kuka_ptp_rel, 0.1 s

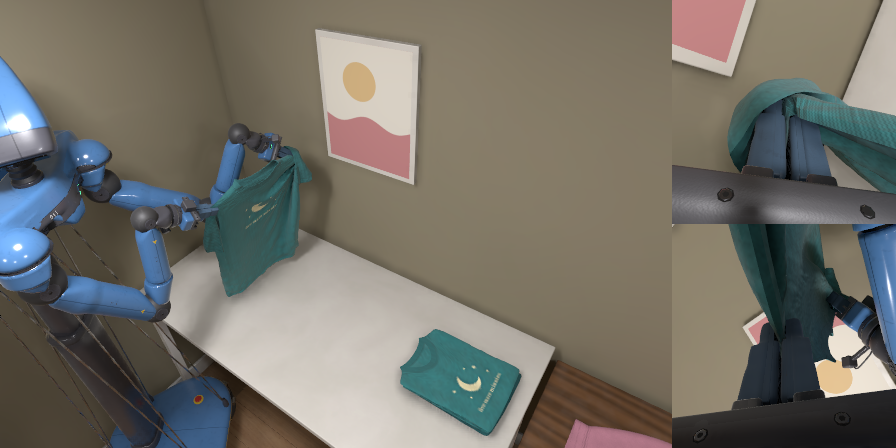R joints -45 30 141 -3 -105 25, 441 133 1406, 68 62 -40, -49 79 38, 6. L joints 17 50 105 -5 -106 122, 685 421 1403, 70 30 -65, -33 -67 -66, 7. Torso joints 818. Base. Camera 863 -1052 2286, -2 77 -64, 100 -4 -8

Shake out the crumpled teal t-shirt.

R: PTP_REL {A1 5.10, A2 -2.37, A3 -3.87, A4 3.91, A5 0.31, A6 -3.58}
R: GRIP(0.0)
L: PTP_REL {A1 -2.56, A2 -0.71, A3 -6.56, A4 -0.85, A5 4.08, A6 0.44}
L: GRIP(0.4)
